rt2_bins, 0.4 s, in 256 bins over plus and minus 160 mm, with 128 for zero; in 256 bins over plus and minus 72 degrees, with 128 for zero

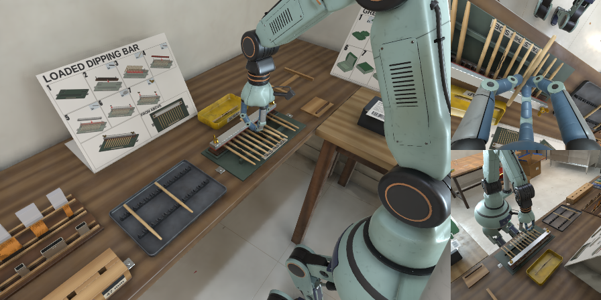R 383 -138 89, -7 2 -100, 15 99 1, 4, tips 0 -15 147, 6 5 146, -6 5 146. Base. Camera 85 504 634, 39 -62 -68, -84 -55 2

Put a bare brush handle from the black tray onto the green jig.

0 106 56 120 128 131 128 255 128 128 128 128 128 128 128 128 128 128 128 128
